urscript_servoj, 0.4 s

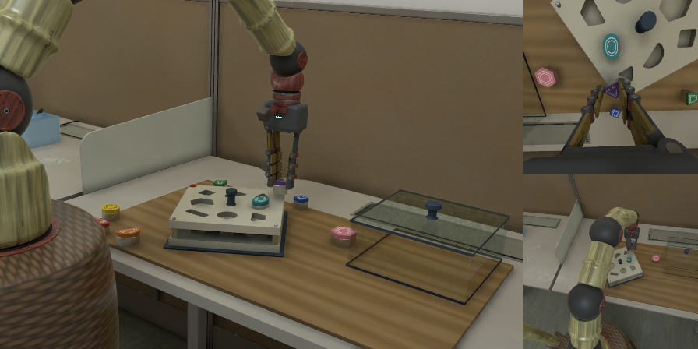R joints -14 34 27 70 0 48 -6, 698 167 118, 0 0 -100, -33 94 0, 29. Torso joints 201. Base. Camera -144 -891 564, 57 76 -31, 81 -58 4
servoj([-0.2440, 0.5968, 0.4641, 1.2252, -0.0007, 0.8446, -0.0967])
rq_move(200)
set_torso([0.201])
set_base([0.000, 0.000, 0.0000])

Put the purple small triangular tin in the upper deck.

servoj([-0.2917, 0.5524, 0.4904, 1.2816, -0.0020, 0.8171, -0.0560])
rq_move(210)
